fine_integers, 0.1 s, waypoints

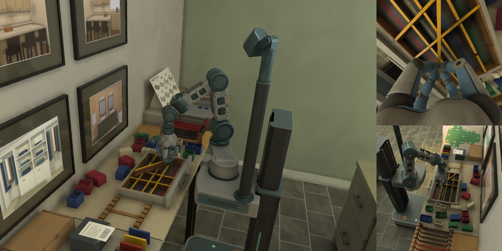R 369 -24 894, 0 0 -100, 15 -99 0, 7, tips 0 -13 156, 13 0 157, 0 13 156, -13 0 156. Base. Camera -83 1344 1749, 22 -88 -41, -96 -28 7
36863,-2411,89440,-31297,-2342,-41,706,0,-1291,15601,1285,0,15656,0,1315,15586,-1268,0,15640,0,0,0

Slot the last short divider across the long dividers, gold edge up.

35420,-5522,89422,-31389,1486,17,0,0,1068,14030,-2415,-200,12856,0,-2055,12990,2332,-200,12940,29,0,-4
